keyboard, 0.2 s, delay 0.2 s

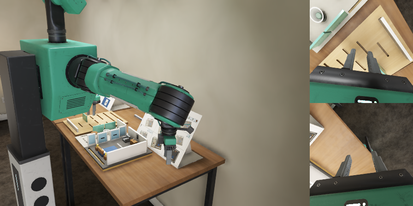R 76 603 988, 0 100 0, 10 0 -99, 52. L -399 641 1576, -2 99 -11, -96 1 27, 30. Base. Camera 757, 1 33 94, 100 -3 0

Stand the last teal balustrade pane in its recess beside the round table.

L> a13 w19 k1 q8
